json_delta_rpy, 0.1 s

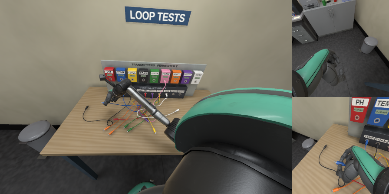R 575 -182 123, 13 63 -77, 83 -49 -26, 1, tips 17 34 107, 19 55 108, 7 45 62, -10 42 56, -22 42 51. L 459 464 176, 26 -37 -89, -56 -81 18, 10, tips 17 -30 106, 18 -65 108, 6 -43 74, -10 -40 66, -22 -39 59. Base. Head -43 37. Camera 97 -59 558, 54 -54 -64, -68 -73 5

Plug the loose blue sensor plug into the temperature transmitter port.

{"right": {"position": {"x": -0.1, "y": -0.5, "z": 6.0}, "rotation": {"roll": 1.3, "pitch": 1.4, "yaw": -2.9}, "grip": 0.00, "thumb": {"thumb_x": -0.4, "thumb_y": -2.4, "thumb_z": 1.4}, "index": {"index_x": -0.9, "index_y": 2.4, "index_z": 1.9}, "ring": {"ring_x": 0.0, "ring_y": 1.0, "ring_z": -0.8}}}
